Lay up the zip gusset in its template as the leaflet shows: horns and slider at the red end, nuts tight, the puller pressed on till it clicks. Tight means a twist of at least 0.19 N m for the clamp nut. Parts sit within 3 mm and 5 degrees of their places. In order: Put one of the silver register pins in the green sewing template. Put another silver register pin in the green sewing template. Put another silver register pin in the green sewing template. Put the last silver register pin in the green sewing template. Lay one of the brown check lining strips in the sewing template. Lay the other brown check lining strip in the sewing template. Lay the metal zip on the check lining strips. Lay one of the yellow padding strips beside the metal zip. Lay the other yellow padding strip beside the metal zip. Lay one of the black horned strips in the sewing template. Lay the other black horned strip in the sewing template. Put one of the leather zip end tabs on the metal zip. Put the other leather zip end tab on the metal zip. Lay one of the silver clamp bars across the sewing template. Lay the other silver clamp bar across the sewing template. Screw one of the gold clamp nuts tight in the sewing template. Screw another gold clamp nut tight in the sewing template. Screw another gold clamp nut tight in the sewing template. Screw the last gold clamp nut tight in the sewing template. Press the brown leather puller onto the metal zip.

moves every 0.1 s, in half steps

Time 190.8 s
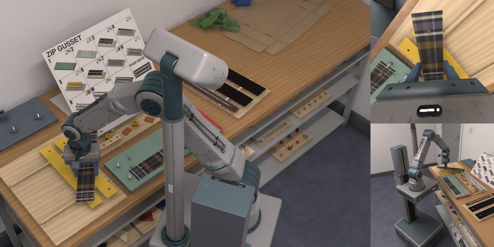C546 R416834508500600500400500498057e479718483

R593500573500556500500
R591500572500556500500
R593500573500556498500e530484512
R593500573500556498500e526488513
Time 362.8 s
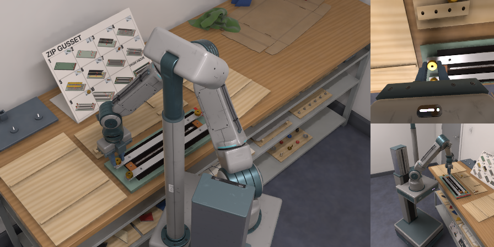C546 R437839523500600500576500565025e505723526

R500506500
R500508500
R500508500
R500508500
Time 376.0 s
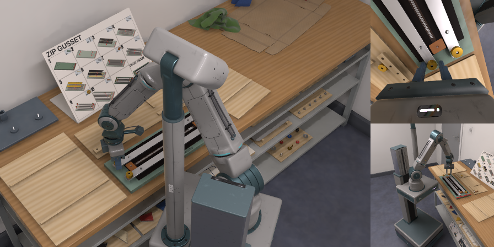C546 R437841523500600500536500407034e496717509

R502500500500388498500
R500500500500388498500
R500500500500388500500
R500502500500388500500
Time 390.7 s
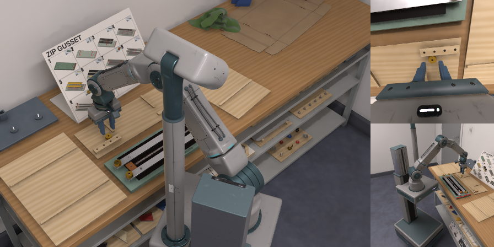C546 R424838559500600500424500435032e484729516

R500548500
R500542500
R500528500
R500514498
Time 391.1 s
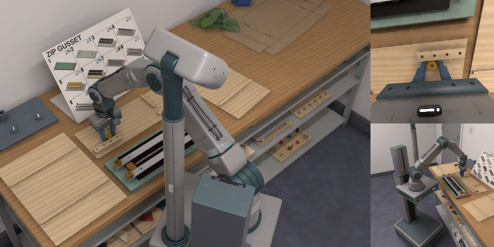C546 R424847559500600500424500435032e481733519

hold
hold
R500498500500500500486
hold
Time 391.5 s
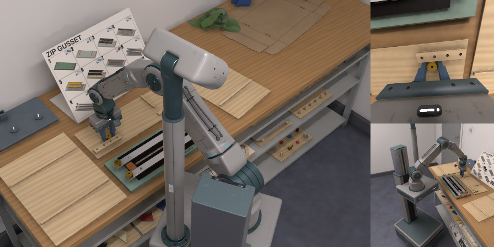C546 R424848559500600500424500435028e481733519

hold
hold
R500500500500500500492
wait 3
R500480500
R504460501500498500500
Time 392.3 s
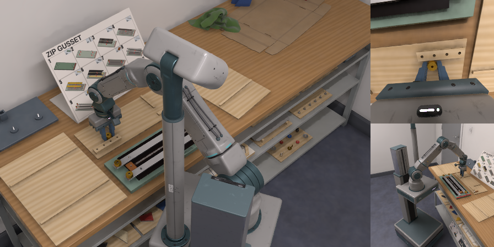C546 R424845559500600500424500435025e482733518

R520442501500490500500
R542438504500478498500
R574456510500456498500
R602482513499436498500
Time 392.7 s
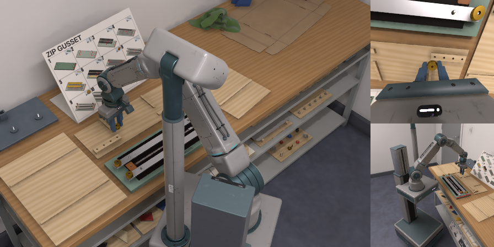C546 R433835560500600500437500422025e491724517

R619496518499422498500
R624498517500414500500e581466508
R624500517500412500500e581470506
R624500517500412498500e583478506
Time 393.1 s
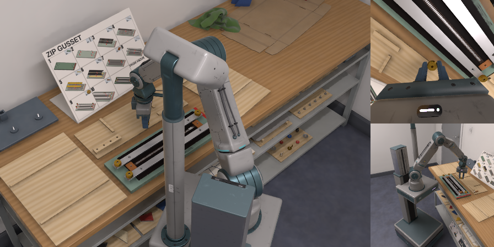C546 R460834565499600500495500400025e509717519

R626500517501412496500
R626500517499412498500
R624500517499410498500
R624500517500410498500
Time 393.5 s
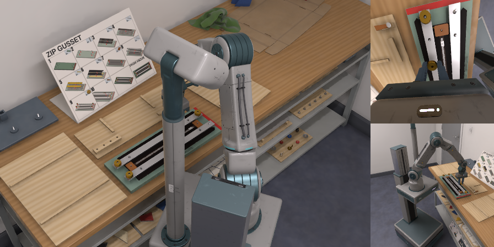C546 R490834569500600500565500424025e528714520

R624500515500412498500
R622500516499418498500
R606502514499432498500
R584506511499448498500
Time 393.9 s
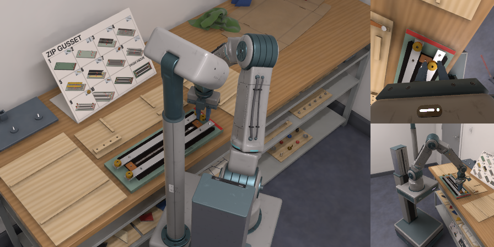C546 R514834573500600500596500470025e545713518

R550514506500470500500
R522520503500488500500
R504514501
R500504500
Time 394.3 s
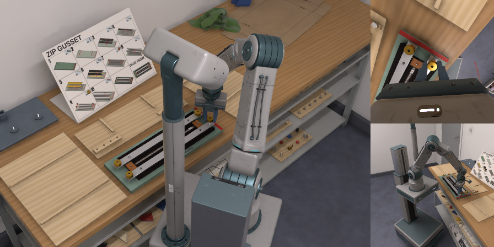C546 R519838573500600500598500480025e549715520

hold
R500500500
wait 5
R500500500
R500502500
R500504500
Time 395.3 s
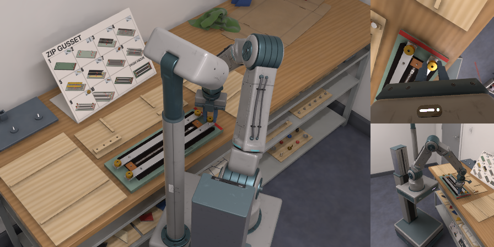C546 R519838573500600500598500480025e549715520

R500506500
R500508500
R500508500
R500508500
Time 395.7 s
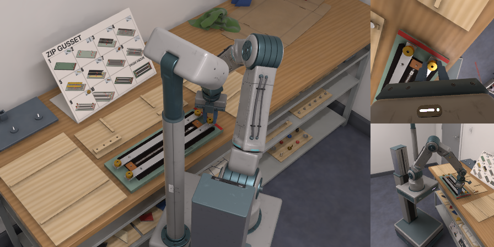C546 R519840573500600500598500479025e549716521

R500508500
R500506500
hold
hold
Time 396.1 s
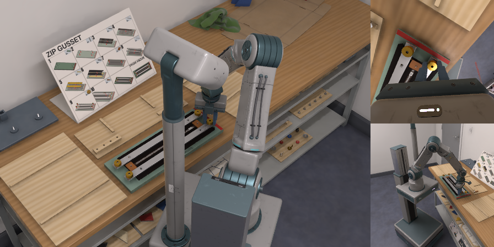C546 R519841573500600500598500479025e549716522

R500500500502548500490
R500500500501598502500
R500500498501616502500
R500500498501616502500
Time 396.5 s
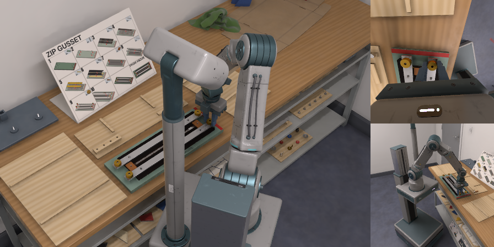C546 R519841573500600500570500429025e544715521

R500500498501616502500
R500500498500616502500
R500500498500616502500
R501500496500616500500
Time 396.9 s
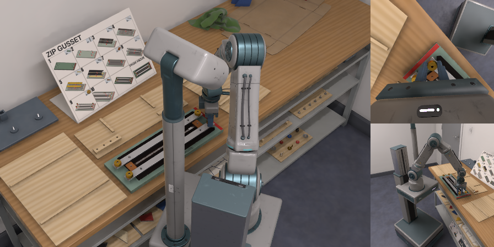C546 R519841573500600500490500401025e536713520

R499500496500616500500e456496493
R499500496500616502500
R499500496500616502500
R497500495500616502500
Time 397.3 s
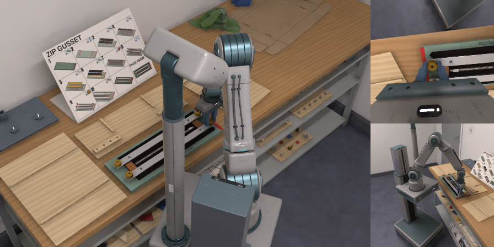C546 R519841573500600500423500436025e528713518

R497500495500618502500
R497500495500618502500
R497500497500616502500
R495500497499616504500
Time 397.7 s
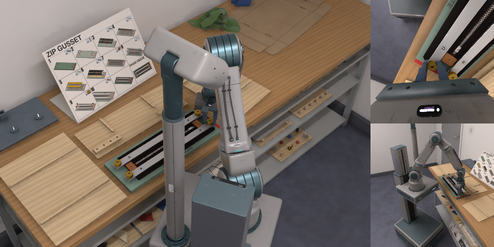C546 R519841573501600500405501530025e520713517

R495500497499616504500
R495500497499616504500e458508496
R495500497500616502500
R495500497500616502500
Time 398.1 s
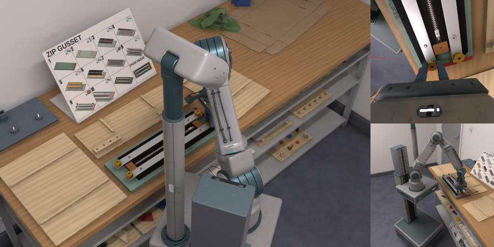C546 R519841573501600500463500593025e511715516

R497502497500616502500
R497502497500616502500
R496502499500616502500
R497502497500616502500
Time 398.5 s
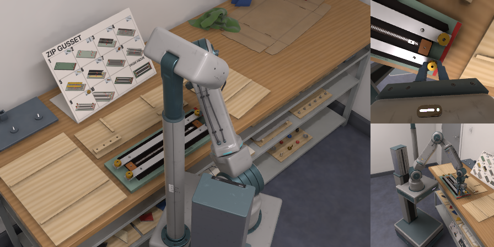C546 R519841574500600500549500587025e503717515

R497502497500616502500
R497502497500608502500
R497502497500568502500
hold
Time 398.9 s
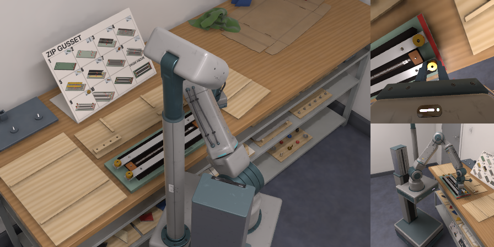C546 R519841574500600501595499532025e495720514

hold
hold
R500500500500500500500
hold
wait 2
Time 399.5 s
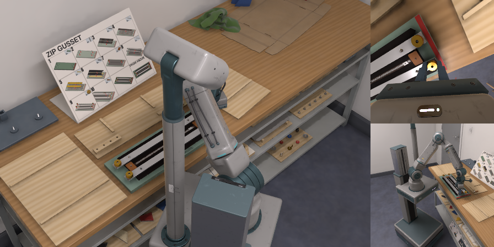C546 R519841574500600501595499530025e495720514

R497500497498452501515
R495502497498404500509
R498500500500388500500
R499500498500388500500
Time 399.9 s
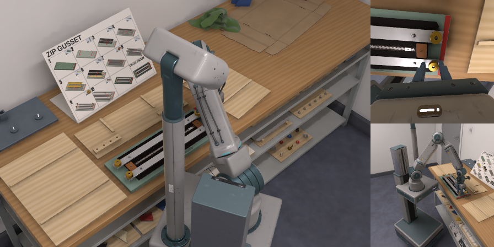C546 R518841573500600500556500583034e501718515

R500500498500388500500
R500500498500388500500
R502498500502388499500
R502498500500388500500
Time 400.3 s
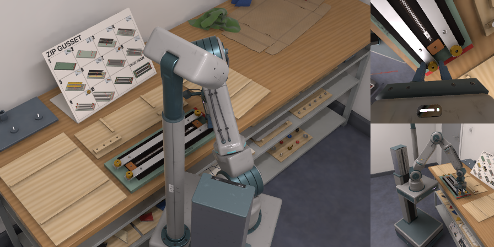C546 R519841573500600500474500597034e511715516

R500500498500388500500
R500500500500388500500
R502498499500388498500
R502500500500388498500
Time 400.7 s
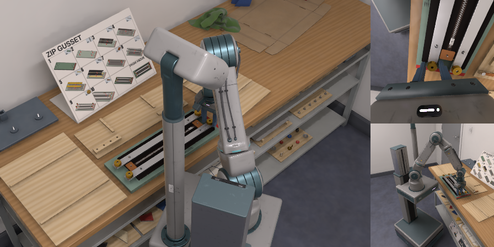C546 R519841573500600500410500544034e519713517

R500500500500388498500
R502500500500388500500
R502500499498388500500
R502500500500388498500
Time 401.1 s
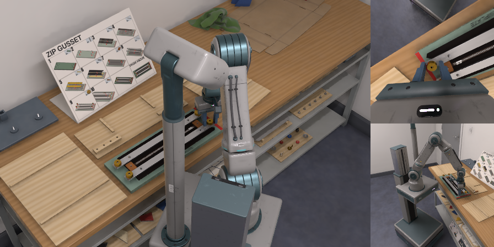C546 R519841573500600500404500471034e527713518

R500500500500390498500
R500500500500390498500
R502500500498388500500e526502504
R502500500499388498500
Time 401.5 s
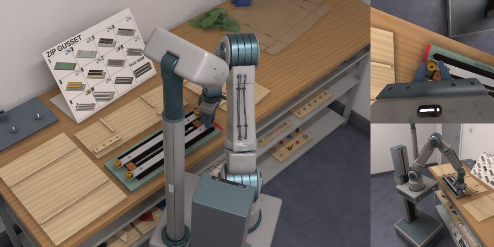C546 R519841573500600500469500405034e533713519

R500500500500388498500
R500500500500388500500
R500500500500388500500
R500500500500388498500
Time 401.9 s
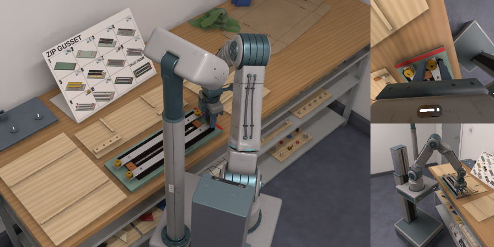C546 R519841573500600500542500409034e540714520

R500500500499388498500
R500500500499388498500
R502500500500390500500
R500500500500398500500
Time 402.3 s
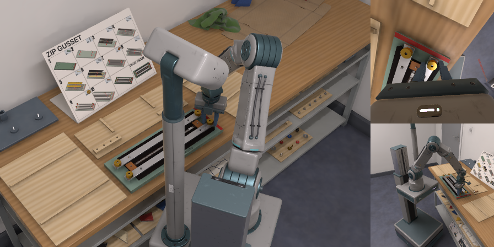C546 R519841573500600500596500472034e549716522

R500500500500436500500
R500502500500478500500
hold
R500500500500500500500
hold
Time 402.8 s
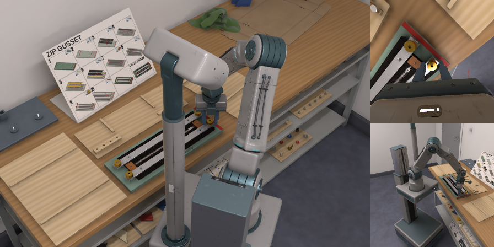C546 R519841573500600500600500500034e552717523

R500500500500508500484
R500500500500548500500
R500500500500590502500
R500498500500608502500
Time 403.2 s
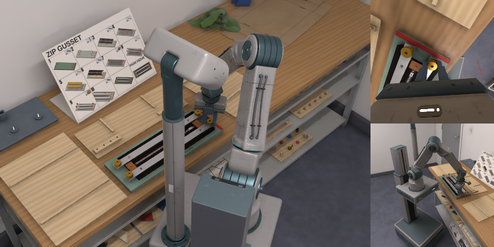C546 R519841573500600500594500466024e548716522

R500498500500612500492
R500498500502612500500
R500498500502612500504
R500498498502612500500
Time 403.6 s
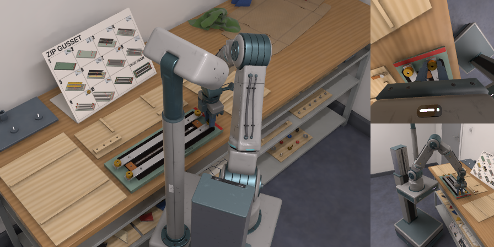C546 R519841573500600500536500407023e540714521

R500498498501612502500
R500498498501612502500e461494492
R500498498500612502500
R500498498500612502500
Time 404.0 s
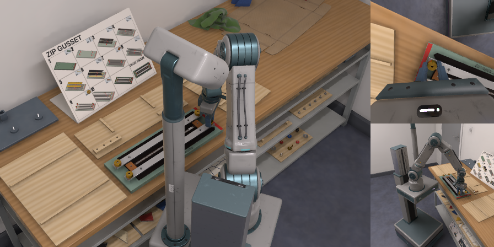C546 R519842573500600500454500411023e532713519

R501498496500612502500
R499498496500612502500
R499498496500612502500
R499498496500612502500
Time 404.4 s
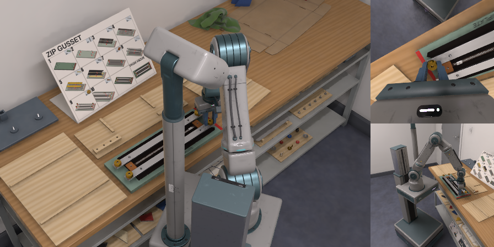C546 R519842574500600501403500477023e525713518

R499498496500612502500
R497498495500612502500
R497498495499612504500
R497500495499612504500
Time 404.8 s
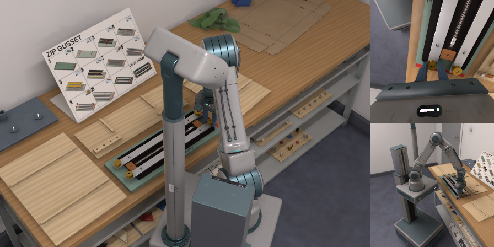C546 R519842574501600500413500549023e518714517

R497500495500612502500e460506494
R497500495500612502500
R497500495500612502500
R495500495500612502500
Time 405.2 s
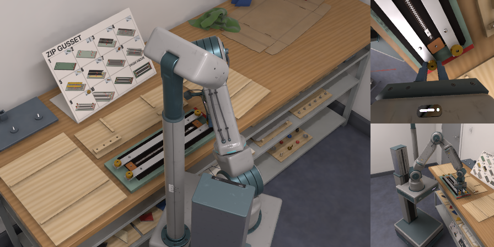C546 R520842573501600500491500600023e510715516

R495500497500612502500
R495500497500610502500
R495500497500610502500
R495500497500612502500e454518495
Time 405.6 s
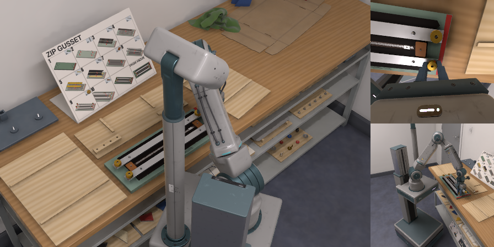C546 R520841573501600500568499573023e501718515

R495500497500604502500
R495500497500564502500
R497500497500522502500
hold
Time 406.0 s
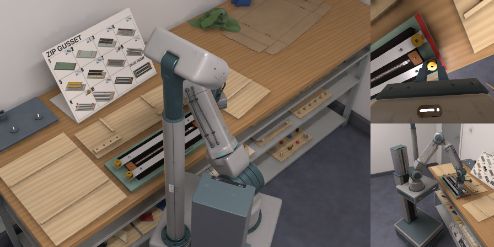C546 R519841573501600500595499531023e495721515

hold
R500500500500500500500
hold
hold
hold
R500500500500500500500
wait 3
R498500500500450502515
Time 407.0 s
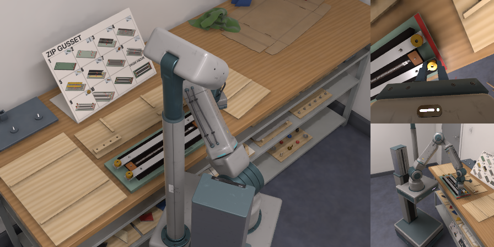C546 R519841573501600500595499530023e495721515

R497500497500404500511
R497500497500388500500
R499500498500386500500
R502500500500388500500
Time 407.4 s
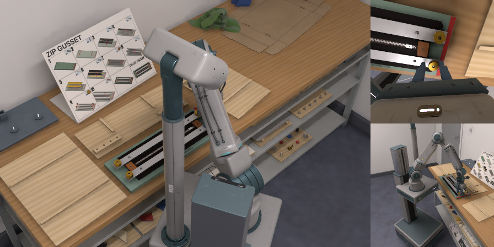C546 R519842573500600500546500589034e504717516

R502498500500388500500
R500498500500388500500
R500498500500388500500
R502500500500388500500
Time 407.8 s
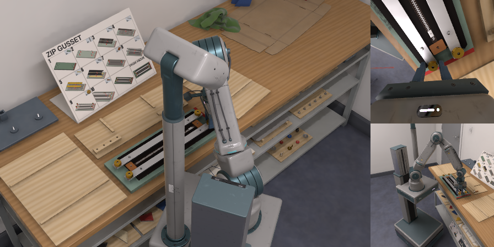C546 R519841573500600500474500596034e513715517

R500500500500388500500
R500500500500388498500
R500500500500388498500
R500500500500390500500
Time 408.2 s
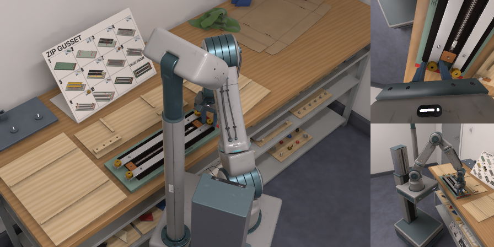C546 R519842573500600500406500533034e521713518

R502498500500390500500
R502498500500388498500
R500500500500388498500
R500500500498388500500
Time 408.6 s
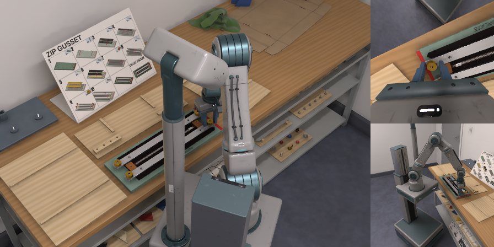C546 R519841573500600500413500451034e528713519

R502500500498388500500
R502500500500388498500e526502504
R500500500500388498500
R498500500500388498500
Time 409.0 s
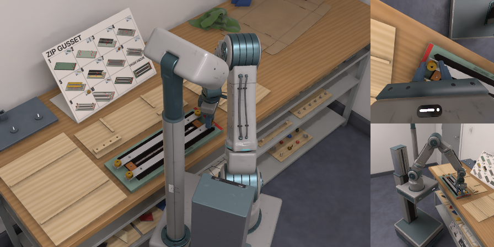C546 R519841573500600500469500405034e535713520

R502500500500390500500
R502500499498390500500
R500502500499388498500
R500502500500388498500
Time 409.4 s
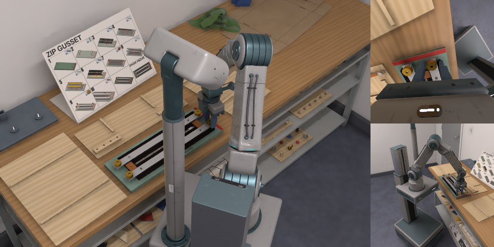C546 R519842573500600500560499420034e543715521

R500500500500388500500
R500500500498388500500
R500500500500396500500
R500500500500436500500
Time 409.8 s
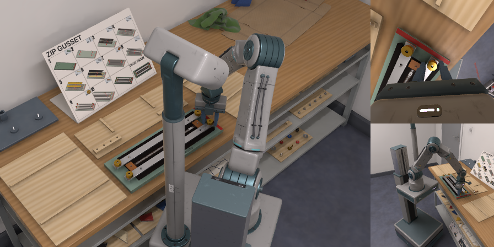C546 R519842573500600500600500490034e551717523

R502500500500478500500
R500500500
hold
R500500500500510500483
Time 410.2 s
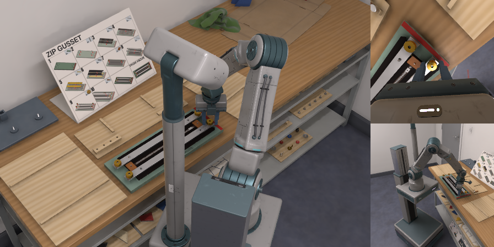C546 R519842573500600500600500500034e553717523

R500500500500548500500
R500500500500590500500
R500498500502608500500e455486491
R500498500501612502500
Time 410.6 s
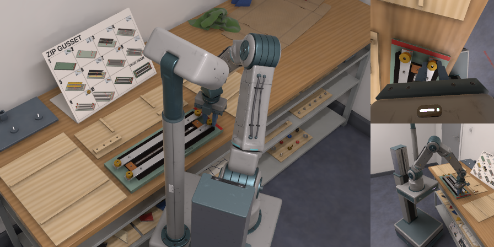C546 R519842573500600500590500456025e546716522

R500498498501612502500
R500498498500612502490
R500498498500612502500
R500498498500612500500
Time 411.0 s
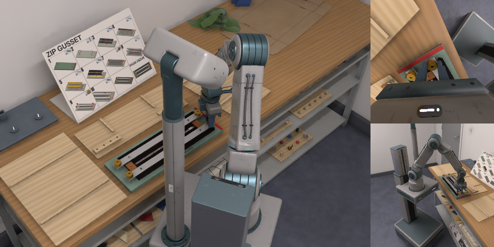C546 R519842573500600500515500401025e539714521

R500498498500612500500
R500498498500612502500
R500498498501612502500
R500498498500612500500e459498492
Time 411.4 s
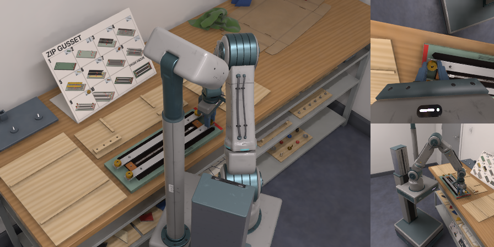C546 R519842573500600500436500423025e532713519

R500498498500612500500
R499498496500612502500
R499498496500612502500
R499498496500612502500
